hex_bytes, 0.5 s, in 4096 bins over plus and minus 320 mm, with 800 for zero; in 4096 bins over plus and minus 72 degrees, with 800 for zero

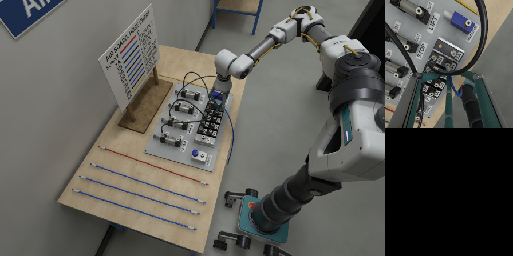R 135 878 727, 0 100 0, 94 0 -33, 4, tips 0 -7 200, 6 4 200, -9 5 201. Base. Camera 1841, 0 83 56, 100 1 0

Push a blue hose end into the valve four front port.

7FA7FC834800800800FFF800800800800800800800800800800800800
